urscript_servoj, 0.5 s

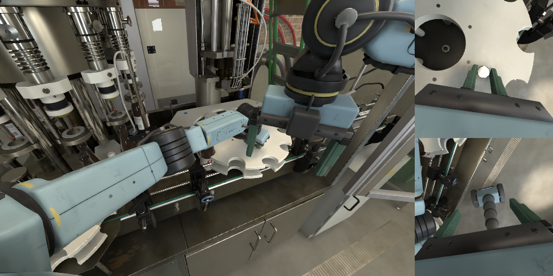R joints 109 17 -86 104 -70 94 -92, 356 -9 1281, 0 0 -100, 0 -100 0, 110. L joints 68 1 -60 36 -130 58 -173, 691 56 1036, 46 -19 -87, -40 -92 -1, 28. Torso joints 452. Camera 101 34 1496, 73 31 -61, 39 -92 0
servoj([1.9077, 0.2950, -1.5090, 1.8084, -1.2183, 1.6455, -1.6049]) # right
rq_move(0) # right
servoj([1.1907, 0.0226, -1.0546, 0.6302, -2.2712, 1.0210, -3.0141]) # left
rq_move(190) # left
set_torso([0.452])

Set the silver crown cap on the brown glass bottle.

servoj([1.2198, 0.0697, -1.0570, 0.7379, -2.2613, 1.1010, -2.9699]) # left
rq_move(204) # left
